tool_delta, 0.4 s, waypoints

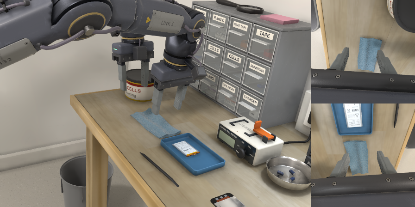R 61 378 799, -8 99 13, -82 1 -57, 59. L -29 376 929, 9 99 -12, 82 -1 57, 60. Camera 1234, 4 42 91, 100 -9 0

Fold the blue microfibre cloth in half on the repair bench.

R510509472500500500500 L511490472500500500500
